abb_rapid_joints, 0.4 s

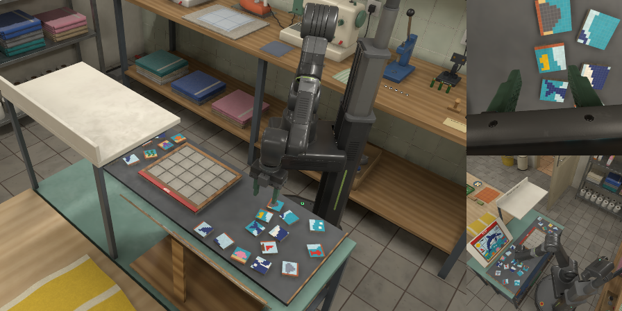R joints -78 36 97 0 47 18, 212 421 102, 0 -1 -100, -87 49 0, 56. Torso joints 452. Base. Camera 359 1421 1081, -2 -77 -63, -100 -2 6
MoveAbsJ [-78.4,36.2,96.9,-0.1,47.2,18.1], vmax, fine, tool0;
g_MoveTo 55.9;
Set_torso [452.1];
Set_base [0.0,0.0,0.0];

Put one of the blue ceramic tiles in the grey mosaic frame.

MoveAbsJ [-79.8,39.9,95.8,0.3,44.2,14.6], vmax, fine, tool0;
Set_base [-0.1,0.0,0.0];
